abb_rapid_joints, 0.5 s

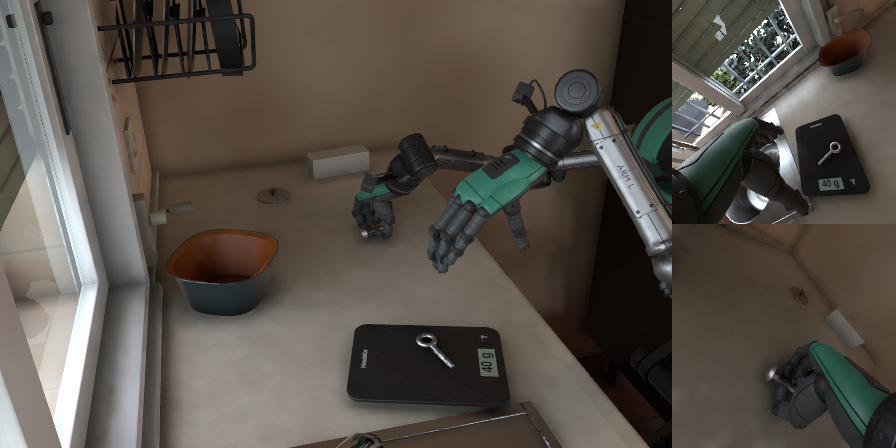R joints 71 46 -42 91 27 -109 79, 609 -371 897, 0 0 -100, 46 -89 0, 6, tips 18 32 106, 18 62 108, 6 44 74, -10 40 66, -22 39 60. L joints 97 17 -41 89 44 -115 44, 584 74 1112, 0 0 -100, -100 0 0, 96, tips 15 12 123, 21 -106 124, 4 -106 125, -13 -107 122, -28 -104 102. Torso joints 168. Camera 902 776 1557, -16 -87 -47, -98 21 -5
T_ROB_R: MoveAbsJ [70.5,46.1,-41.7,90.6,27.3,-109.3,78.5], vmax, fine, tool0;
T_ROB_R: g_MoveTo 5.6;
T_ROB_R: Set_thumb [17.7,32.4,106.3];
T_ROB_R: Set_index [18.4,62.2,108.0];
T_ROB_R: Set_middle [6.0,43.8,74.3];
T_ROB_R: Set_ring [-9.6,40.2,65.9];
T_ROB_R: Set_little [-21.5,39.0,59.5];
T_ROB_L: MoveAbsJ [97.3,16.6,-41.2,89.0,43.8,-114.5,43.6], vmax, fine, tool0;
T_ROB_L: g_MoveTo 96.0;
T_ROB_L: Set_thumb [15.1,12.0,123.1];
T_ROB_L: Set_index [21.1,-105.7,124.2];
T_ROB_L: Set_middle [4.0,-106.2,125.3];
T_ROB_L: Set_ring [-12.5,-106.9,121.5];
T_ROB_L: Set_little [-28.1,-104.4,102.2];
Set_torso [167.6];

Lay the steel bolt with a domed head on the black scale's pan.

T_ROB_R: MoveAbsJ [70.8,46.1,-41.6,90.6,27.4,-109.6,78.4], vmax, fine, tool0;
T_ROB_R: g_MoveTo 0.3;
T_ROB_R: Set_thumb [17.6,36.2,106.4];
T_ROB_R: Set_index [19.3,53.2,108.1];
T_ROB_R: Set_middle [5.7,44.0,73.8];
T_ROB_R: Set_ring [-9.7,40.5,66.0];
T_ROB_R: Set_little [-20.8,39.0,58.7];
